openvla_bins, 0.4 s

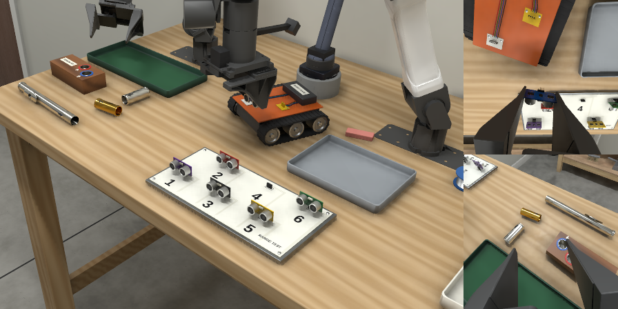R -271 -264 1291, -11 95 -28, -99 -14 -8, 75. L 45 -104 1065, -3 84 54, 57 46 -68, 44. Camera 603, 2 -84 -54

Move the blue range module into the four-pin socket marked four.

128 128 128 128 128 128 255 135 169 82 128 107 114 116
